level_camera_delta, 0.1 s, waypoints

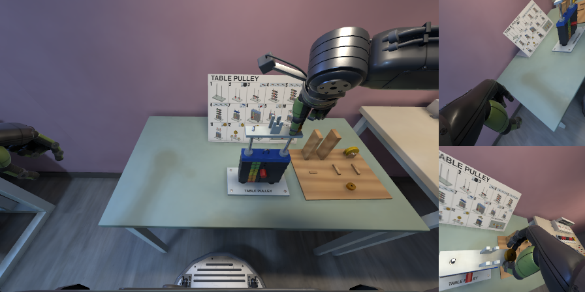R 201 288 325, 0 100 -1, 54 1 84, 29, tips 15 24 124, 23 69 125, 6 69 125, -9 40 58, -22 39 53. L -394 308 213, 1 100 0, -43 1 -90, 23, tips 15 -20 125, 15 -74 125, 6 -43 74, -10 -40 66, -21 -39 60. Base. Head 0 49. Camera 584, 0 75 66, 100 0 0

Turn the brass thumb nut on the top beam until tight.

R500500499501446501501t500498500i500499500m500500500r500500502l501500502 L501500500500500500501t500500500i500499500m500500500r500500499l500500500 B500500500 E501499
